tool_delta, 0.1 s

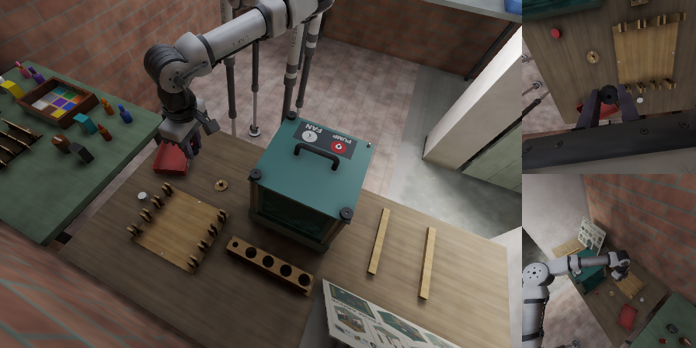R -153 501 395, 0 100 0, -38 0 -92, 27. Base. Camera 748, 3 84 54, 100 -3 0

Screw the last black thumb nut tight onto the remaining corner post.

R551476483500500480490
